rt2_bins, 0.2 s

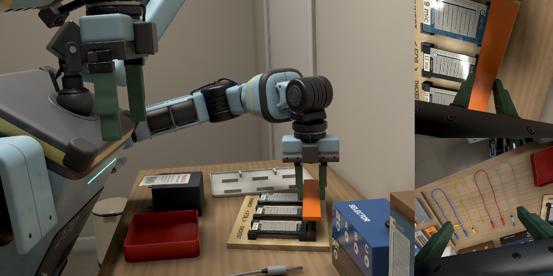R 319 -292 302, 0 0 -100, 0 100 0, 110. L 586 90 66, 0 0 -100, 99 -13 0, 33. Base. Camera 470 -818 385, -10 97 -20, 99 9 -7

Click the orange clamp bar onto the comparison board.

0 128 128 128 128 128 128 0 128 128 125 128 128 128 254 128 128 128
